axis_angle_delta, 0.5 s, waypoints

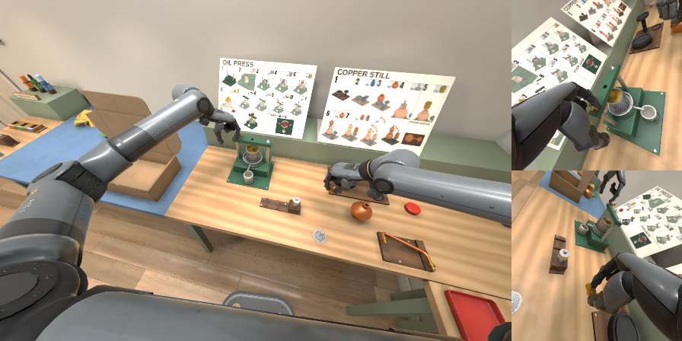R 516 -231 127, 1 0 -100, 64 77 0, 3, tips 16 32 123, 24 57 124, 6 45 64, -14 43 56. L 668 183 203, 0 -1 -100, -68 73 -1, 30, tips 16 -15 123, 27 -80 125, 6 -44 75, -13 -41 66. Base. Camera 128 7 646, 64 8 -76, 12 -99 0

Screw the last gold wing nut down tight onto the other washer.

right position: 0.0 0.1 0.1; rotation: -0.93 -0.36 -0.08 0.1; gripper: 0.0; thumb: 0.3 0.9 -0.2; index: -0.1 -0.8 -0.3; middle: 0.0 0.0 0.0; ring: 0.0 0.0 0.0
left position: 0.6 1.6 0.0; rotation: 0.52 -0.01 0.85 0.3; gripper: 1.5; thumb: 0.0 -0.1 0.0; index: -0.1 1.3 -0.2; middle: 0.0 0.0 0.0; ring: 0.0 0.0 0.0
base: 0.0 0.0 0.0
